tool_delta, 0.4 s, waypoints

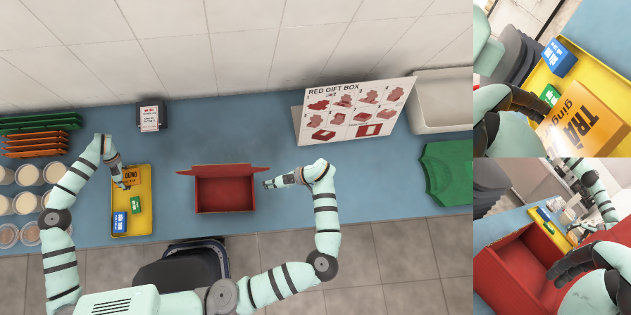R 139 1037 119, -26 97 -3, -96 -26 -11, 53, tips 13 6 104, 18 72 106, 3 72 106. L -463 1123 163, 14 99 2, -13 0 99, 65, tips 13 -2 105, 17 -79 106, 3 -79 105. Base. Camera 1990, 0 98 21, 100 0 0

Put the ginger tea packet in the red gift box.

R500500500500500500499t500500500i500500500m500500500 L451474448493500454485t500487500i500508501m500504500 B500500500
